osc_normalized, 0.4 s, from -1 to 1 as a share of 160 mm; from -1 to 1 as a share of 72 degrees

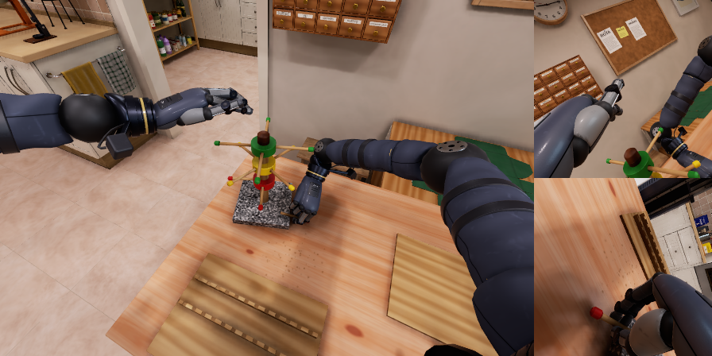R 512 -177 31, 7 38 -92, -96 28 5, 3, tips 15 37 124, 24 55 125, 7 56 125, -10 42 56, -22 42 51. L 522 -1 366, 13 -62 -77, -34 70 -63, 0, tips 56 -104 75, 21 -106 124, 4 -106 126, -12 -107 122, -32 -102 104. Base. Head -10 47. Camera 129 -13 644, 67 -11 -73, -17 -99 0

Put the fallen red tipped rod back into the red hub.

[-0.007, -0.041, 0.095, 0.000, 0.000, 0.000, 1.00, 0.000, 0.000, 0.000, 0.000, 0.000, 0.000, 0.000, 0.000, 0.000, 0.000, 0.000, 0.000, 0.000, 0.000, 0.000, 0.000, 0.000, 0.000, 0.000, 0.000, 0.000, 1.00, 0.000, 0.000, 0.000, 0.000, 0.000, 0.000, 0.000, 0.000, 0.000, 0.000, 0.000, 0.000, 0.000, 0.000, 0.000, 0.000, 0.000, 0.000, 0.000, 0.000]
